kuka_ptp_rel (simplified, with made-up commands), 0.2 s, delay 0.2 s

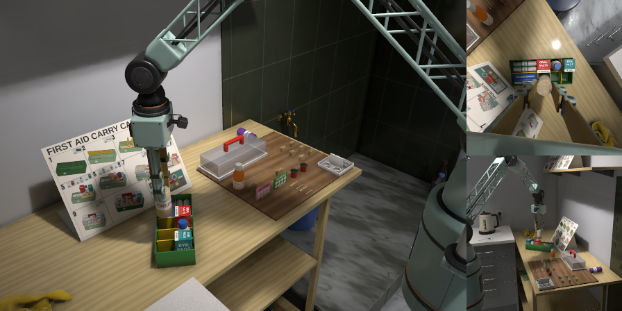R joints -41 42 91 0 46 -3, 668 550 192, 0 0 -100, -69 72 0, 42. Torso joints 165. Camera -123 1015 847, 62 -58 -52, -69 -73 0

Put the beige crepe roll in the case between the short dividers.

PTP_REL {A1 -0.01, A2 1.14, A3 0.27, A4 -0.01, A5 -1.39, A6 0.01}
GRIP(38.9)
